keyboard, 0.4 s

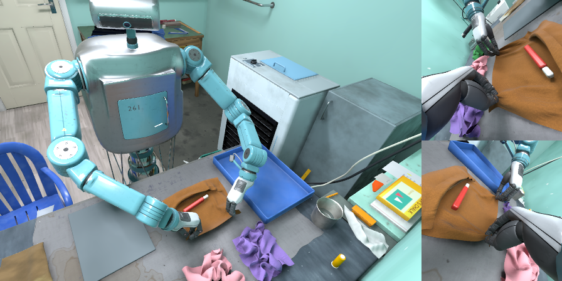R -7 775 426, 5 100 -4, 93 -3 36, 0, tips 15 44 123, 21 56 125, 4 54 124. L 152 769 532, 2 100 -5, 48 4 88, 0, tips 15 -44 122, 19 -57 125, 4 -55 124. Base. Camera 814, 6 64 77, 100 -9 0

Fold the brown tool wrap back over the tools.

R> a6 r22 w10 k3 e3 l1 thumb 0 1 0 middle 0 -1 0 L> a5 r19 w9 k2 e2 l3
